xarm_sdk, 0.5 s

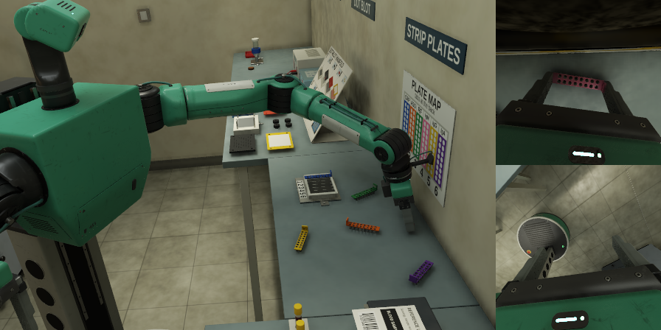R 351 -467 250, 0 0 -100, 0 -100 0, 110. L 771 361 22, 23 7 -97, 23 -97 -1, 83. Base. Camera 855 -670 694, -41 79 -45, 90 42 -9
right.set_servo_cartesian([351.2, -467.4, 249.6, -180.0, 0.1, 0.0])
right.set_gripper_position(850)
left.set_servo_cartesian([770.6, 360.8, 21.6, -179.3, -14.0, 13.4])
left.set_gripper_position(643)
base.move(0.0, 0.0, 0.0)

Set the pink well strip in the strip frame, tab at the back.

right.set_servo_cartesian([351.3, -467.6, 249.5, -180.0, 0.0, 0.0])
left.set_servo_cartesian([721.1, 375.0, 72.9, -179.2, -14.1, 30.7])
left.set_gripper_position(610)
base.move(0.1, 0.0, 0.0)
